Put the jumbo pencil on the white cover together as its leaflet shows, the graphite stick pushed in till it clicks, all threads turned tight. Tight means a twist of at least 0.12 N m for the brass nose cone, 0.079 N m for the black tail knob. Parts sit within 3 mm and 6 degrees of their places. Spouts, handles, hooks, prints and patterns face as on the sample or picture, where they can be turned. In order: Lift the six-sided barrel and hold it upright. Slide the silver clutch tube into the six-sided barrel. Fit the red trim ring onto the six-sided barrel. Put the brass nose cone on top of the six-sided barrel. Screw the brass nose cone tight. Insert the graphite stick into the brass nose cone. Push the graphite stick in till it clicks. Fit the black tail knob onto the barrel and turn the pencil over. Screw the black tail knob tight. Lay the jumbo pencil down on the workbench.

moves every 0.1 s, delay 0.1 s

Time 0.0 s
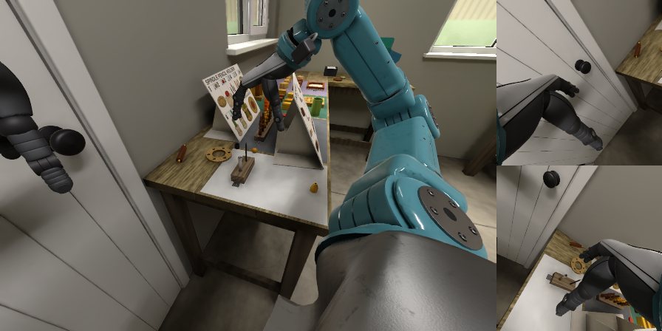C538 R504544347500600500416500555096t515488623i521606624m504606625e580542336 L442530288500600500584500445096t515512623i521394624m504394625e426494211 E443538

hold
R500499500 L500499500
R501495500e499497501 L501495500e499500502
R501490499e500493501 L501490499e499499503
R501485499e501487500 L501485499e500495502
R501482499e501483500 L501482499e501491502
R500478500e502478499 L501478500500500501500e503487501
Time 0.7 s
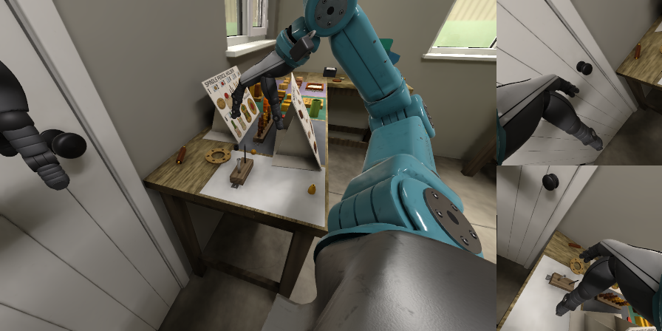C538 R503544347500600500416500555096t515488623i521606624m504606625e578543337 L441529288500600500584500445096t515512623i521394624m504394625e425497213 E443538

R500475500500500501500e502475499 L501475500e504485500
R500473500e501474499 L501473500e505484500
R500474500e502474499 L500474500e505483499
R500476500e503473498 L500476500e505482498
R500476499e503473498 L500476500e505482498
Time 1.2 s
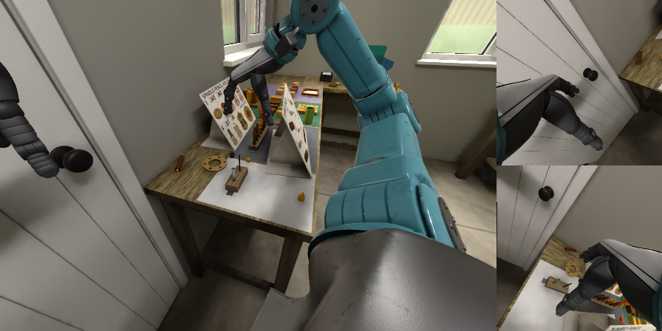C538 R498543351499600500416499555096t515488623i521606624m504606625e573542340 L437528292499600500584501445096t515512623i521394624m504394625e422501217 E443538

R500478500e503474497 L500478500e504483498
R500477500e503474497 L500478500e504483499
R500478500e504474497 L500478500e504483498
R500478500e504474497 L500478500e505482498
R500478500e503474497 L500478500e505482499
